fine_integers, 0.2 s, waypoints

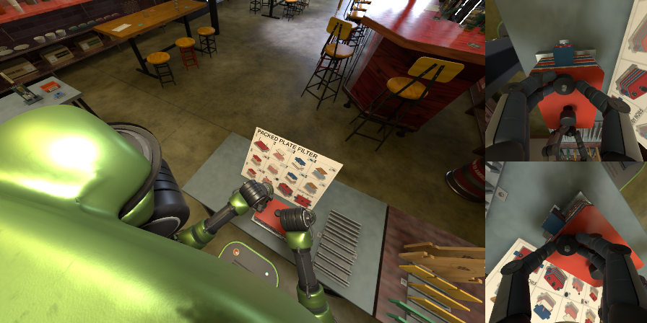R 358 -69 121, 7 7 -99, -73 68 0, 29, tips 0 -23 144, 12 22 146, -12 23 146. L 361 87 121, -3 -11 -99, 98 -18 -1, 30, tips 0 23 145, 12 -24 147, -12 -24 147. Base. Camera 91 37 881, 47 29 -84, 53 -85 0
35837,-6870,12093,-12093,27948,566,2897,0,-2322,14408,1151,2243,14613,-1152,2327,14626,36060,8675,12059,23566,19734,-1343,2973,0,2296,14471,1151,-2362,14680,-1152,-2410,14687,0,0,0

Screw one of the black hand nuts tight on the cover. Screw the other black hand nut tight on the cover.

35768,-6790,11990,-15167,26471,746,3805,0,-2800,14510,1151,2785,14609,-1151,2647,14625,35967,8656,12092,20984,22342,-1221,3658,0,2707,14523,1151,-2644,14678,-1152,-2710,14631,5,-6,-1
